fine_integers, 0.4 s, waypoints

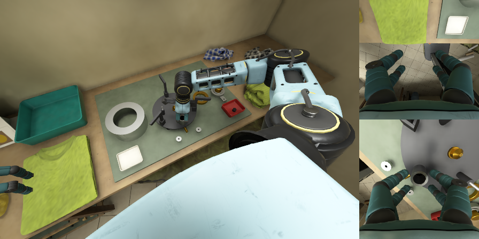R 395 -246 106, 0 0 -100, 80 -60 0, 40, tips 19 -28 131, 19 28 131, -19 28 131, -19 -28 131. L 346 294 313, 0 -3 -100, -11 -99 3, 62, tips 19 39 131, 19 -39 131, -19 -39 131, -19 39 131. Base. Head -34 59. Camera 109 -37 664, 43 -29 -86, -56 -83 0
39471,-24614,10599,-28120,-13971,-17,3956,1879,-2768,13138,1857,2809,13094,-1857,2751,13117,-1857,-2772,13094,34613,29399,31334,31114,-1748,27,6170,1857,3898,13122,1857,-3892,13114,-1857,-3862,13121,-1857,3860,13126,0,0,0,-5913,10297

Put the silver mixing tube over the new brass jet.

39429,-24757,8901,-28130,-13966,-15,3943,1884,-2788,13142,1857,2820,13088,-1857,2788,13123,-1857,-2746,13113,34642,29396,31327,31112,-1747,28,6209,1857,3918,13123,1857,-3843,13116,-1857,-3837,13121,-1857,3894,13127,2,4,3,-5910,10292
